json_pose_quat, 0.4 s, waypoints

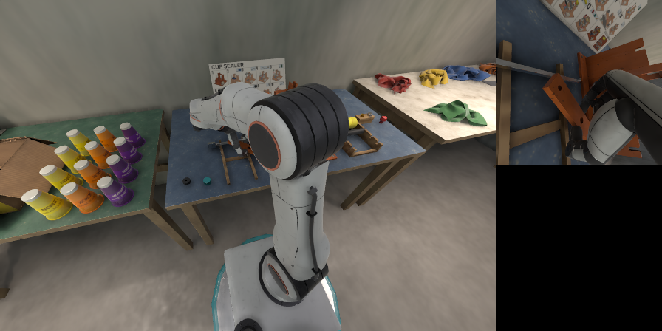R 546 -13 41, -33 -34 -88, 71 -70 1, 17, tips 24 39 154, 25 91 156, 9 64 89, -14 61 79, -31 59 72. Base. Head -15 50. Camera 16 137 587, 62 -17 -77, -26 -97 0
{"arm": {"position": [0.546, -0.013, 0.041], "rotation": [0.096, 0.895, 0.375, -0.223], "gripper": 0.017, "thumb": [0.024, 0.039, 0.154], "index": [0.025, 0.091, 0.156], "middle": [0.009, 0.064, 0.089], "ring": [-0.014, 0.061, 0.079], "little": [-0.031, 0.059, 0.072]}, "base": [0.000, 0.000, 0.000], "head": [-0.261, 0.874]}

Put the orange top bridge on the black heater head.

{"arm": {"position": [0.516, -0.033, 0.193], "rotation": [0.122, 0.851, 0.464, -0.214], "gripper": 0.002, "thumb": [0.025, 0.049, 0.150], "index": [0.027, 0.081, 0.152], "middle": [0.009, 0.064, 0.090], "ring": [-0.014, 0.062, 0.079], "little": [-0.030, 0.059, 0.072]}, "head": [-0.259, 0.873]}
